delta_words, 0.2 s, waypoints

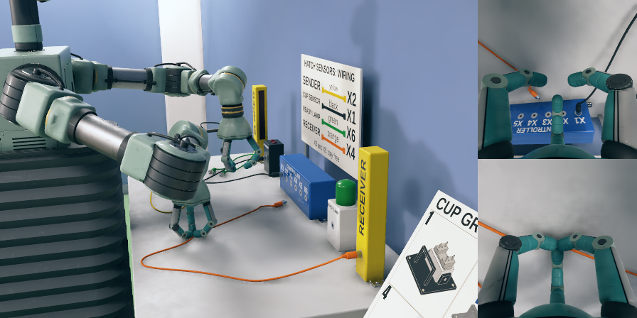R -127 530 1210, 0 100 1, 76 0 65, 2, tips 0 -9 133, 7 5 132, -8 5 132. L -19 442 1456, 5 100 -3, -54 5 84, 34, tips 0 25 133, 21 -12 133, -21 -12 133. Base. Camera 530, -1 27 96, 100 3 0

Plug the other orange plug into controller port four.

R left 28 down 1 near 30 tipaway 0 close 1t500500500i500499500m501499500 L right 39 down 6 near 86 tipaway 2 cw 33 tipright 2 close 1t500499500i500500500m500500500 B500500500
